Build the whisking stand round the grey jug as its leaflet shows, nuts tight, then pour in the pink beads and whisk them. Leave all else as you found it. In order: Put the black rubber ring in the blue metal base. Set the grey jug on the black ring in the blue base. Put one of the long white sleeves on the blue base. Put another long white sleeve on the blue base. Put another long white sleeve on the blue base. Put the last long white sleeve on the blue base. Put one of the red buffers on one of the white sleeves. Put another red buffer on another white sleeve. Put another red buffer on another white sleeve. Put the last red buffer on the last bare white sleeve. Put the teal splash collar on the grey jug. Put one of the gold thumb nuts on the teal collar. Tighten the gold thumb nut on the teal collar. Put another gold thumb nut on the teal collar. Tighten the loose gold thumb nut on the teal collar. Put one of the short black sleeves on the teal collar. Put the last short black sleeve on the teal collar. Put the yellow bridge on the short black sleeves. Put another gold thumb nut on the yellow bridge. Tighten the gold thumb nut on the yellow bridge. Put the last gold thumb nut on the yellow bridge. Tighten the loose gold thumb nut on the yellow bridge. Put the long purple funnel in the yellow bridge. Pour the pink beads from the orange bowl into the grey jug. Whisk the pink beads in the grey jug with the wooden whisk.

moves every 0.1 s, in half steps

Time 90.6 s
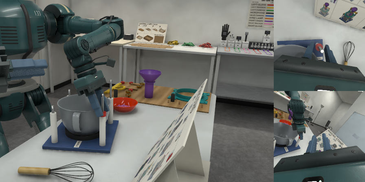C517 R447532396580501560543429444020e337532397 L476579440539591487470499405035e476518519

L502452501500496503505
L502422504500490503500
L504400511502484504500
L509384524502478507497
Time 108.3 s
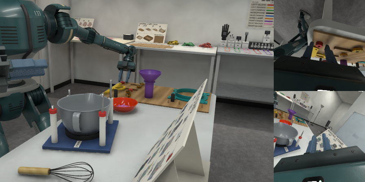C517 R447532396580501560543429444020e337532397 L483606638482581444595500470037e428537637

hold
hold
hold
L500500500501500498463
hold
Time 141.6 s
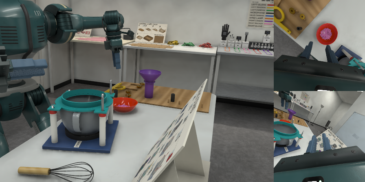C517 R447532396580501560543429444020e337532397 L481563544512599502533498406043e468515618

L544536625497444508500
L542536624495444506500e403534563
L542540624495446506500e407534551
L542542624495450506500e421528536
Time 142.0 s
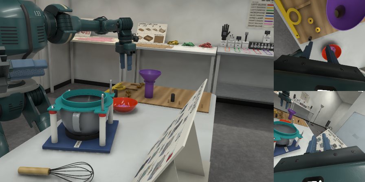C517 R447532396580501560543429444020e337532397 L491571570505600502567498426043e447523633

L543544619495458504500e434518525
L545548621496464502500e447514518
L545550621499478502500e462512511
L544554618500490500500
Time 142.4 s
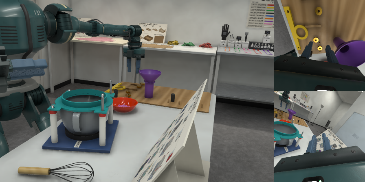C517 R447532396580501560543429444020e337532397 L500581595502600499584498445043e435527637

L542558608
L535558593
L527552565e507504498
L517542538
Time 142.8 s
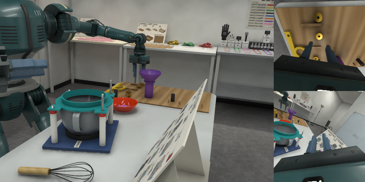C517 R447532396580501560543429444020e337532397 L507591614502600499585498447043e434527637

L509524514
hold
hold
L500500500
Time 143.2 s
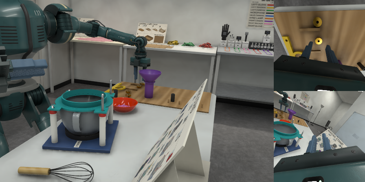C517 R447532396580501560543429444020e337532397 L509595617502600500584498446043e435527637

L500502500
L500512500
L498524499500500503500
L498536499
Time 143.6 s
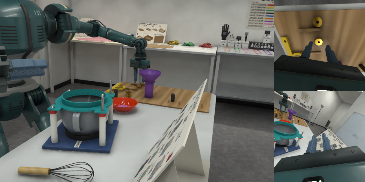C517 R447532396580501560543429444020e337532397 L508599617501600500584499446043e436527637

L497544500500500503500
L499540502500500503500
L500530500
L500516500
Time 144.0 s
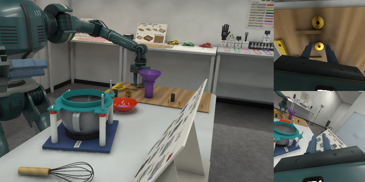C517 R447532396580501560543429444020e337532397 L508606617500600500584500446043e439526636

hold
hold
L500500500500500500460
L500500500500500500460
L500500500500500500460
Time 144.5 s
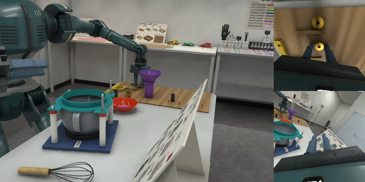C517 R447532396580501560543429444020e337532397 L508607617500600500584500446033e439526636

L500500500500500500467
hold
hold
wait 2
L498480499e490506503
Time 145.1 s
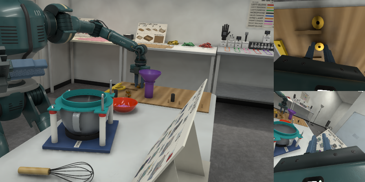C517 R447532396580501560543429444020e337532397 L508606617500600500584500446029e439526636

L498458493500496500500e481508506
L491432476500486500500e481506506
L480418453500476500500
L469416425500468500500
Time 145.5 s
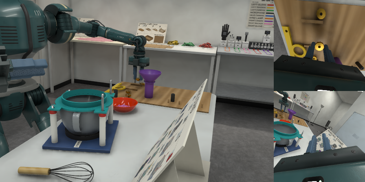C517 R447532396580501560543429444020e337532397 L506594612501600500589499455029e435527637

L462428404502464501500e500500500
L457440391500460503500e512502497
L454450384499456502500e526498492
L452458380499454502500e538492489
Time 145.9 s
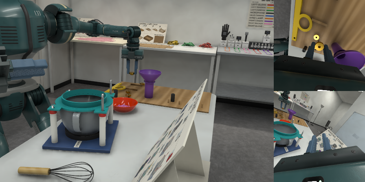C517 R447532396580501560543429444020e337532397 L496579587501600500599500486029e437527637

L451464379499452502500e552490481
L450468376499450502500e567482473
L450470376499448502500e579474464
L450476376499446502500
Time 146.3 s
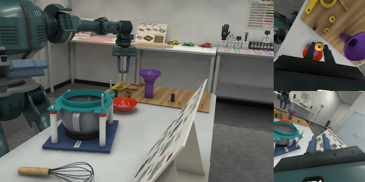C517 R447532396580501560543429444020e337532397 L485572561500600500597500522029e450523631

L450476376500444500500
L449478375500444500500
L449480375499444502500
L450482373499444502500
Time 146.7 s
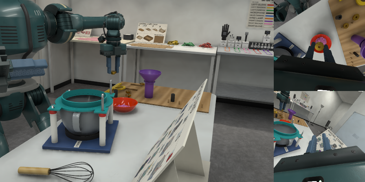C517 R447532396580501560543429444020e337532397 L475568539501600501583499555029e471514614

L450484373499444502500e584448370
L450484373499444502500e568444359
L450484373499444502500
L448486372499446502500
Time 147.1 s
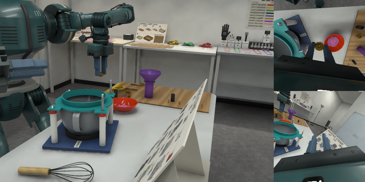C517 R447532396580501560543429444020e337532397 L463565510500600501551499586029e485504585

L448490372497448500500
L450490370498448499500
L450492370500450500500
L450494370499454502500e477480360
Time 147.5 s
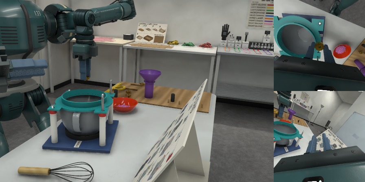C517 R447532396580501560543429444020e337532397 L452563483501600501517499599029e487498553

L450496373497456500500
L448500372497458500500
L448504372499462502500
L454510378500468500500
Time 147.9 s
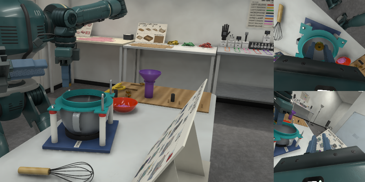C517 R447532396580501560543429444020e337532397 L441563457500600501488499599029e477497527

L458518392498474499500
L470526423497484500500
L481528451
L494518475
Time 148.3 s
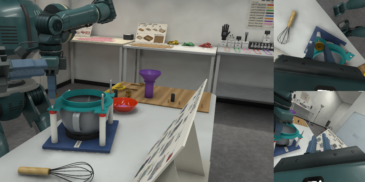C517 R447532396580501560543429444020e337532397 L435568443500600500479500598029e467501512

hold
hold
hold
L500502500
L500504500
